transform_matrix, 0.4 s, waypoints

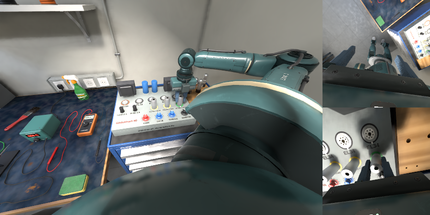R 288 -456 95, 1 -1 -100, -64 -77 0, 29. L 358 145 490, 0 0 -100, 0 -100 0, 110. Base. Head -49 44. Camera 81 -60 459, 47 -54 -70, -76 -65 0
right matrix: 0.771 -0.637 0.012 0.288 -0.637 -0.771 -0.009 -0.456 0.015 -0.001 -1.000 0.095; gripper: 0.029
left matrix: 1.000 0.002 0.002 0.358 0.002 -1.000 -0.003 0.145 0.002 0.003 -1.000 0.490; gripper: 0.110
base: 0.000 0.000 0.000
head: -0.863 0.775

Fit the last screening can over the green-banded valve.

right matrix: 0.781 -0.625 0.000 0.287 -0.625 -0.781 0.000 -0.457 0.000 0.000 -1.000 0.080; gripper: 0.000
left matrix: 1.000 0.002 0.001 0.359 0.002 -1.000 -0.001 0.142 0.001 0.001 -1.000 0.490
head: -0.860 0.774
